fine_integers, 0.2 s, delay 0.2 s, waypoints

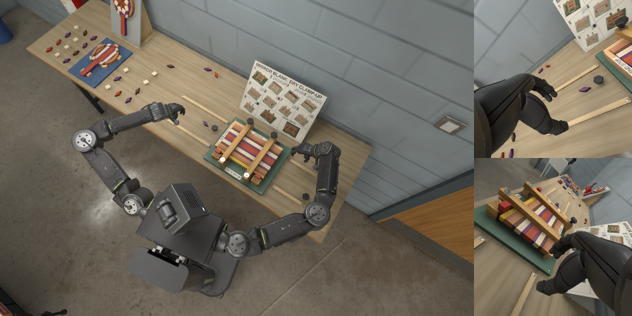R 582 -326 155, 0 1 -100, 25 97 1, 52, tips 13 7 105, 20 71 105, 5 71 105, -8 34 55, -18 33 50. L 526 288 229, 0 0 -100, -100 1 0, 46, tips 12 -10 105, 20 -69 105, 5 -68 106, -8 -34 55, -18 -33 50. Base. Camera -12 -247 1355, 36 15 -92, 38 -92 0
58232,-32563,15498,-3889,-31131,-133,5186,1269,688,10458,2034,7146,10538,528,7122,10533,-820,3400,5542,-1801,3304,4961,52550,28778,22868,22153,-22266,-14,4564,1232,-1028,10490,2002,-6855,10542,546,-6850,10551,-840,-3434,5525,-1762,-3325,4998,0,0,0

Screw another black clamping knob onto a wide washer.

58208,-32440,15549,-3912,-31170,-132,5238,1255,642,10453,2034,7164,10539,527,7139,10536,-821,3403,5493,-1740,3312,4876,52444,28821,22922,22102,-22321,-43,4598,1218,-1039,10490,2001,-6883,10542,544,-6807,10548,-842,-3434,5522,-1780,-3328,4972,-4848,16,-1680
